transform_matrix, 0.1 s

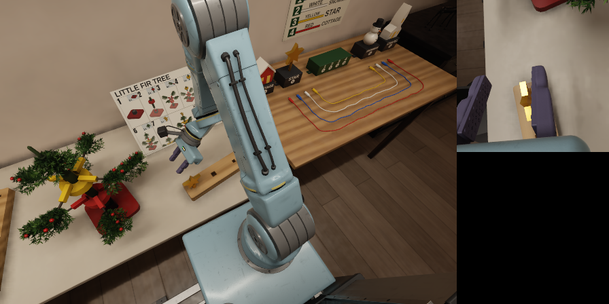R 409 147 218, -6 73 -68, 100 9 1, 44. Base. Camera 3 152 810, 49 -25 -83, -46 -89 0
matrix: -0.069 0.996 -0.063 0.409 0.675 0.093 0.732 0.147 0.734 0.008 -0.679 0.218; gripper: 0.044
base: 0.000 0.000 0.000

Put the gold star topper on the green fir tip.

matrix: -0.097 0.991 -0.097 0.403 0.682 0.137 0.718 0.114 0.725 0.004 -0.689 0.176
